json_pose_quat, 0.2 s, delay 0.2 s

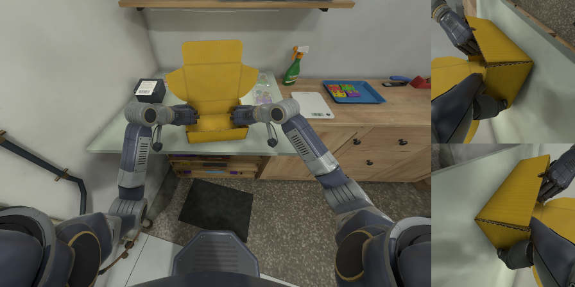R 601 -105 26, 71 -9 -70, 0 99 -13, 5, tips 15 43 122, 20 63 124, 5 63 124, -12 63 122, -28 64 109. L 576 146 43, 69 20 -70, -17 98 12, 13, tips 16 -54 121, 21 -84 125, 4 -81 125, -13 -78 121, -28 -88 110. Base. Camera 107 1 506, 60 1 -80, 2 -100 0
{"right": {"position": [0.601, -0.105, 0.026], "rotation": [0.383, -0.028, 0.921, -0.061], "gripper": 0.005, "thumb": [0.015, 0.043, 0.122], "index": [0.020, 0.063, 0.124], "middle": [0.005, 0.063, 0.124], "ring": [-0.012, 0.063, 0.122], "little": [-0.028, 0.064, 0.109]}, "left": {"position": [0.576, 0.146, 0.043], "rotation": [0.379, -0.054, 0.919, 0.087], "gripper": 0.013, "thumb": [0.016, -0.054, 0.121], "index": [0.021, -0.084, 0.125], "middle": [0.004, -0.081, 0.125], "ring": [-0.013, -0.078, 0.121], "little": [-0.028, -0.088, 0.110]}, "base": [0.000, 0.000, 0.000]}

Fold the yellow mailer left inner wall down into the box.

{"right": {"position": [0.602, -0.107, 0.021], "rotation": [0.391, -0.026, 0.918, -0.065], "gripper": 0.000, "thumb": [0.019, 0.070, 0.107], "index": [0.020, 0.049, 0.119], "middle": [0.004, 0.056, 0.121], "ring": [-0.012, 0.058, 0.120], "little": [-0.028, 0.063, 0.109]}, "left": {"position": [0.577, 0.150, 0.045], "rotation": [0.382, -0.055, 0.918, 0.086], "gripper": 0.000, "thumb": [0.017, -0.071, 0.112], "index": [0.021, -0.070, 0.123], "middle": [0.004, -0.070, 0.122], "ring": [-0.012, -0.078, 0.122], "little": [-0.028, -0.089, 0.110]}}
